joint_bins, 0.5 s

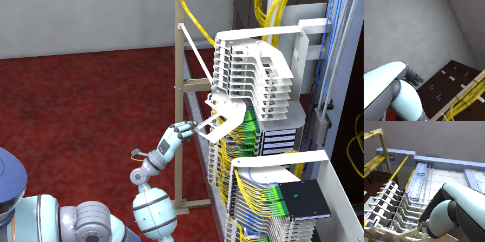R joints -7 37 21 140 -64 -68 66, 377 -553 1090, 47 -88 -3, -14 -11 98, 0, tips 15 41 124, 17 53 125, 6 44 68, -10 41 60. L joints 40 35 -10 131 -127 49 -83, 513 113 1167, 21 -98 5, -96 -22 -20, 96, tips 15 12 123, 21 -106 124, 4 -106 125, -13 -107 122. Torso joints 275. Camera -992 -296 2306, 75 -12 -65, -15 -99 1

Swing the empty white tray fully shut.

94 130 191 107 155 165 160 0 128 128 128 128 128 128 128 128 128 128 128 128 129 128 128 128 128 129 128 255 128 128 128 128 128 128 128 128 128 128 128 128 127
